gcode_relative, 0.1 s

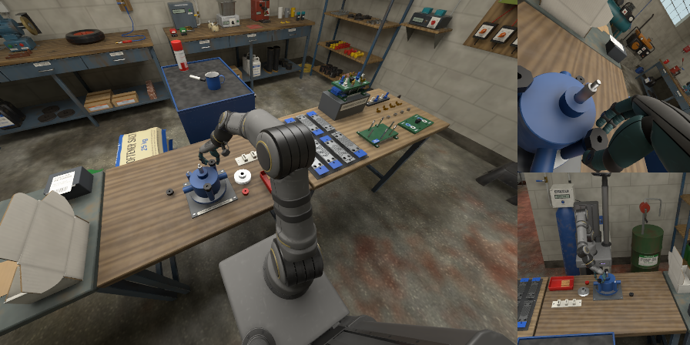R 526 84 133, 0 -2 -100, 55 84 -2, 34, tips 13 16 105, 20 63 105, 5 63 106. Base. Camera 8 125 660, 56 -28 -78, -45 -89 0

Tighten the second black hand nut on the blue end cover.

G91 G1 X0.1 Y-0.6 Z-0.4 A0.2 B0.0 C5.4 S25.0
M100 (thumb) 0.0 1.9 0.0
M100 (index) 0.0 -1.2 0.0
M100 (middle) 0.0 -1.5 -0.5
